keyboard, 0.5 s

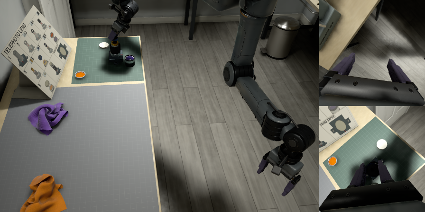R -213 867 1366, -46 86 22, 44 0 90, 37. L 419 881 524, -8 99 -9, -59 3 81, 94. Base. Camera 1008, 3 71 70, 100 -4 0

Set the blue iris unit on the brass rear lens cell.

R> f5 x36
